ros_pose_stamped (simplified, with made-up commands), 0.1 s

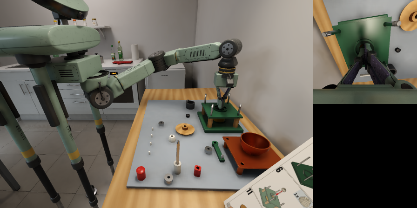R 805 -2 118, 1 0 -100, -99 13 -1, 0. Base. Camera 551 -617 429, -7 89 -45, 100 6 -4
pose: {position: {x: 0.8045, y: -0.0017, z: 0.1184}, orientation: {x: -0.658, y: 0.753, z: -0.002, w: 0.005}}
gripper: {position: 0.0000}
base: {forward: 0.0000, left: 0.0000, turn_left: 0.000}

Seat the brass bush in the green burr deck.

pose: {position: {x: 0.8076, y: -0.0013, z: 0.1075}, orientation: {x: -0.658, y: 0.753, z: 0.001, w: 0.002}}
base: {forward: 0.0001, left: -0.0002, turn_left: 0.000}
